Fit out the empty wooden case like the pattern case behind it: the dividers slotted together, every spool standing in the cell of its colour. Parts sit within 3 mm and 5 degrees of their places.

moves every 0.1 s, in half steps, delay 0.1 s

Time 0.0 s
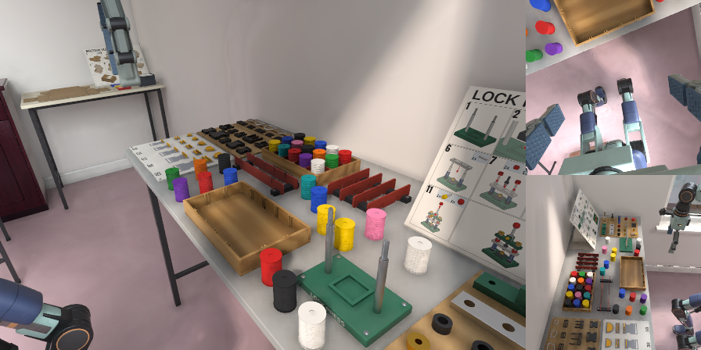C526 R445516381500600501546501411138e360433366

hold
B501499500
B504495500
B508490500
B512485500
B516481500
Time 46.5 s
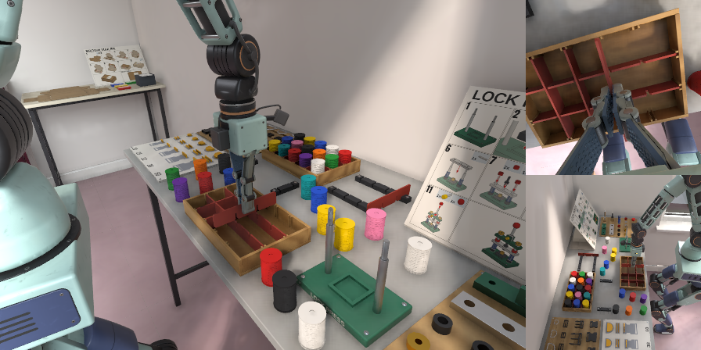C526 R487581391500600500555500417002e454441349

R500510500
R500510500
R500510500
R500510500
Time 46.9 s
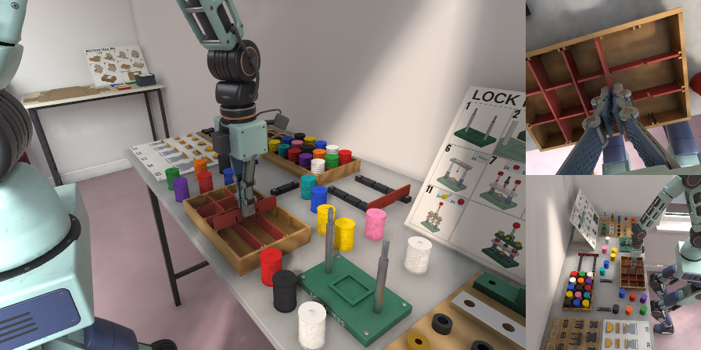C526 R487583391500600500555500417002e456442350

R500512500
R500512500
R500510500
R500510500
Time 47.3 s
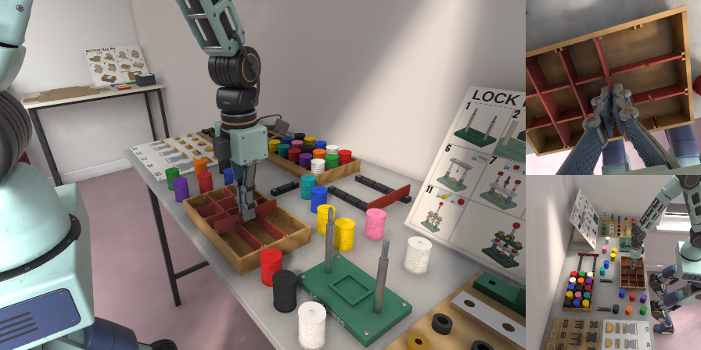C526 R487585391500600500555500417002e457443351

R500512500
R500512500
R500510500e511506501
R500510500e511506501
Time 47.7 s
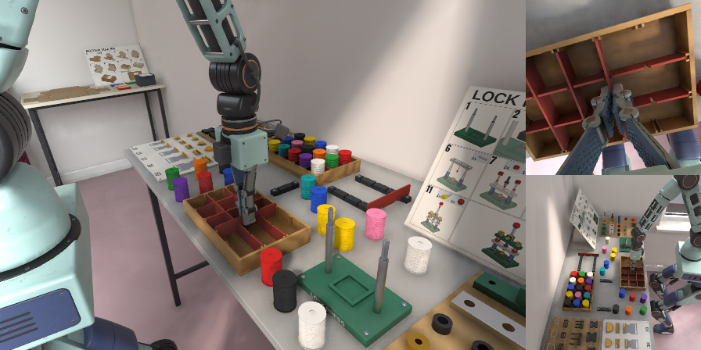C526 R487588391500600500555500417002e459444353

R500510500e510506503
R500508500
hold
R500502500
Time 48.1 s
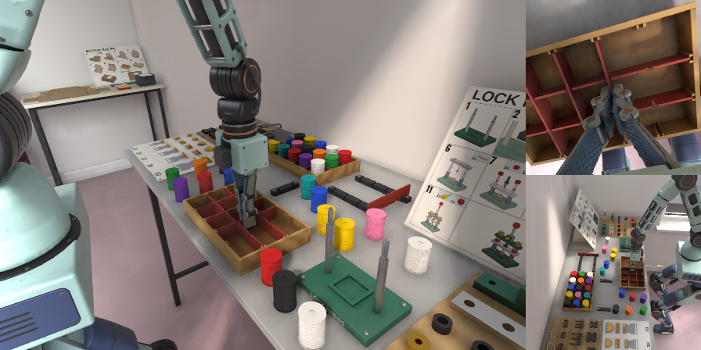C526 R487590391500600500555500417002e461445353

hold
hold
R498500499500500500510
hold
R500500500
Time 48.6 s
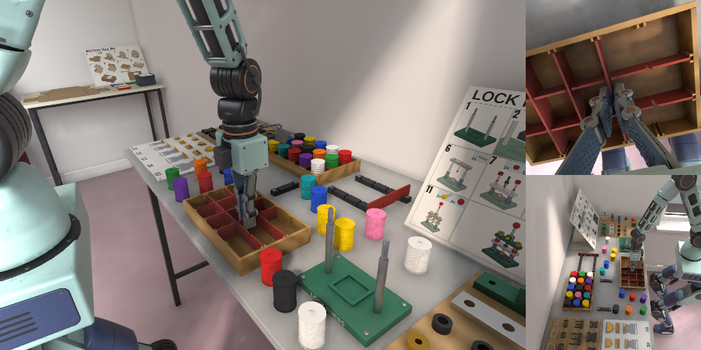C526 R487590391499600500555500417012e461445353

hold
R502490501
R500472500
R514454503500500500518
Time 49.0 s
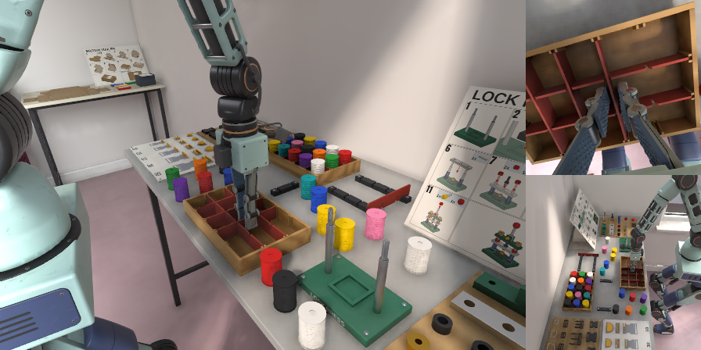C526 R487588391499600500555500417016e461445353

R538444508
R566450516
R590466521
R604484524
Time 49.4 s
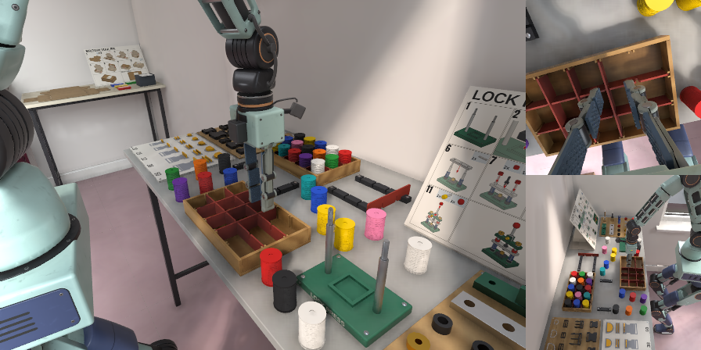C526 R497577393499600500556500417034e458443349

R613494526
R610498527499500497500
R608500526
R608502526
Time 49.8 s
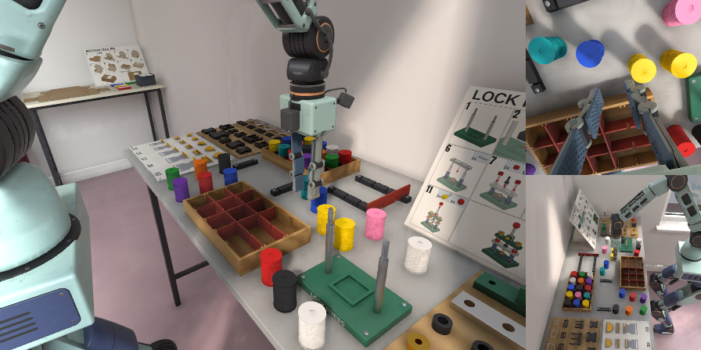C526 R521576399499600499555500417034e470451351

R610502527
R610502527
R612502528
R608506526
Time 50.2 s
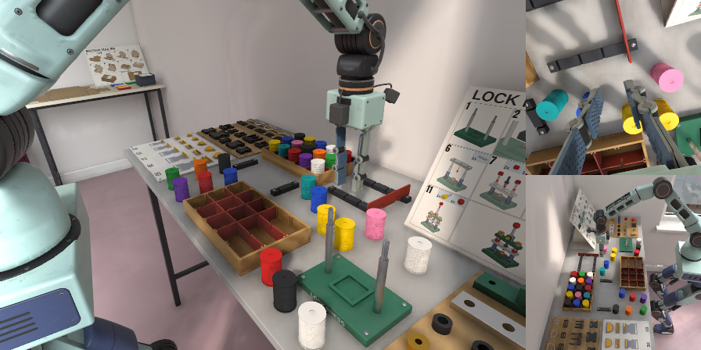C526 R544576404499600499556500417034e483463356

R604510526
R586512521
R558516514
R532512507
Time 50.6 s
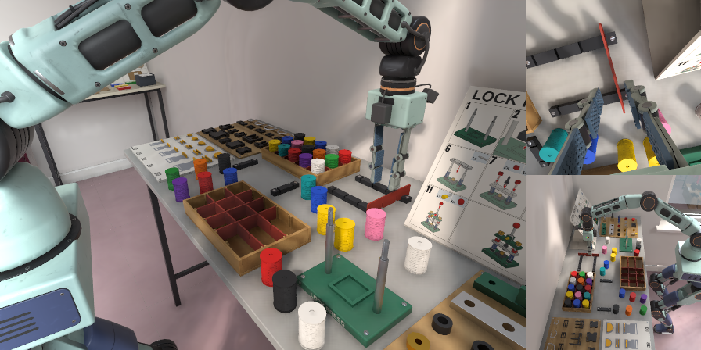C526 R564578409498600500556501417034e494482362

R512506504
hold
hold
hold
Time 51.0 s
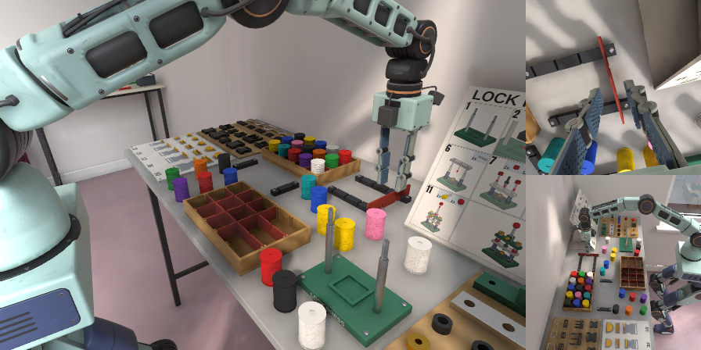C526 R566579410500600500556500417034e496487363

R502512501
R503524504500500500484
R501538503
R502542501
